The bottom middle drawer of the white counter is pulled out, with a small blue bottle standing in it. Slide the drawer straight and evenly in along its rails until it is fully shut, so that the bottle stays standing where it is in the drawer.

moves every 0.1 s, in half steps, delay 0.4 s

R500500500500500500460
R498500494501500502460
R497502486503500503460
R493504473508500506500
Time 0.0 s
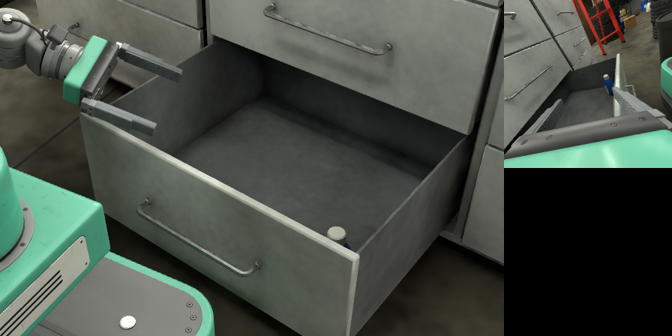C539 R465656489593532482474522406110e395566463

R491508459512502511460
R487512443516502516460
R486516431520504521460
R484518425520504523460
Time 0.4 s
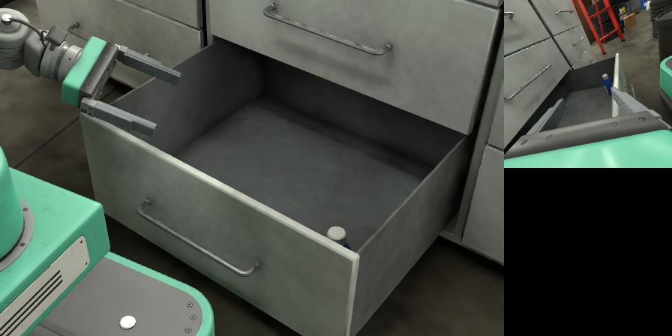C539 R465657488593533482474523406099e395565462

R486522425520504523460
R490530425520504523500
R493538429520504523500
R498546437520504523500
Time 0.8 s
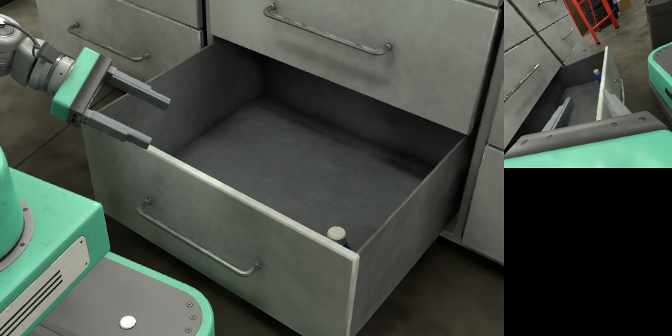C539 R462659476588545486470531410063e395554456

R506556448520502521500
R512566460520502521500
R518572471520502521500
R522572484522504522500
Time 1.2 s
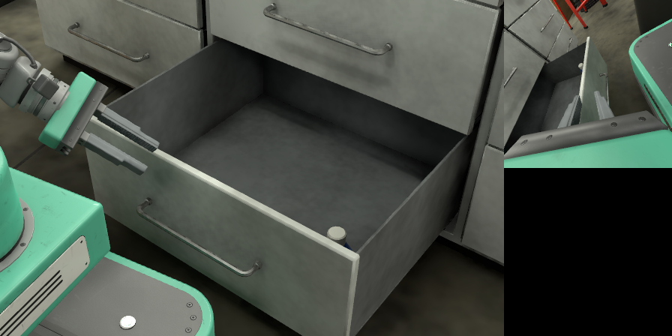C539 R460667460579560493462540416027e398541445

R525572494522502522500
R524568503519502519500
R521560508516502518500
R518546509513500515500
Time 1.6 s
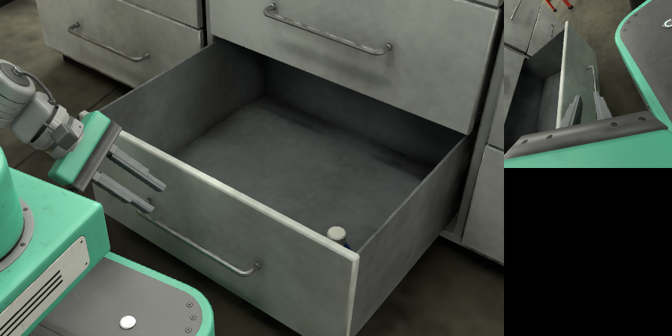C539 R463679454571570500456545422027e401543447

R513530506509500509500
R506516504506500504500
R503506503
hold
